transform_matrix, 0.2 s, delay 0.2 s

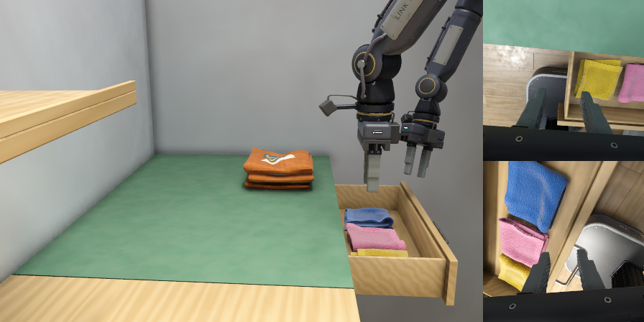R 265 -386 819, 18 28 -94, -86 -42 -29, 34. L 427 7 907, 0 0 -100, 1 -100 0, 44. Base. Camera 545 964 1192, 13 -96 -25, -99 -13 -2
right matrix: 0.475 -0.861 0.183 0.265 -0.865 -0.419 0.276 -0.386 -0.161 -0.290 -0.944 0.819; gripper: 0.034
left matrix: 1.000 0.007 0.001 0.427 0.007 -1.000 -0.002 0.007 0.001 0.002 -1.000 0.907; gripper: 0.044
base: 0.000 0.000 0.000

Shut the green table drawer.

right matrix: 0.267 -0.912 0.313 0.211 -0.942 -0.177 0.286 -0.373 -0.205 -0.371 -0.906 0.812; gripper: 0.029
left matrix: 1.000 -0.009 0.000 0.430 -0.009 -1.000 0.004 0.038 0.000 -0.004 -1.000 0.917
